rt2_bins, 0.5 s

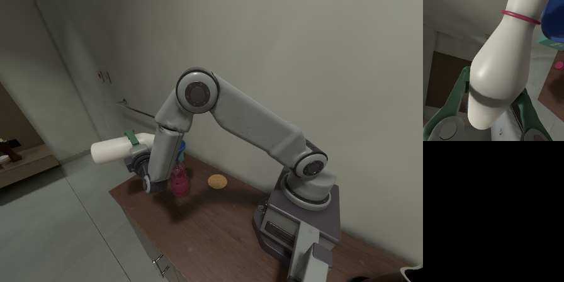R 517 216 299, 96 -27 -1, -2 -3 -100, 78. Camera 53 388 569, 51 -69 -52, -80 -59 0

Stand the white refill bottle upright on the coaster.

0 128 128 119 101 143 127 80
